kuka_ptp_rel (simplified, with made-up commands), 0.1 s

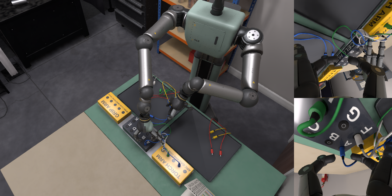R joints 95 9 -125 56 -36 12 30, 777 -43 80, 39 26 -88, -49 87 4, 35, tips 0 -27 129, 23 102 130, 0 26 131, -23 102 129. L joints 68 24 -73 106 -77 -43 -7, 579 -2 116, 50 -24 -83, 85 33 42, 22, tips 0 21 129, 23 -99 132, 0 -19 130, -23 -101 131. Torso joints 806. Base. Camera 1237 267 1271, -50 -32 -81, -52 85 -1

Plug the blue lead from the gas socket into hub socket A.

R: PTP_REL {A1 2.51, A2 1.56, A3 0.72, A4 3.30, A5 -1.51, A6 -0.21, A7 0.79}
R: GRIP(35.6)
L: PTP_REL {A1 4.01, A2 -4.19, A3 -3.57, A4 -6.66, A5 0.23, A6 7.59, A7 -1.09}
L: GRIP(22.2)
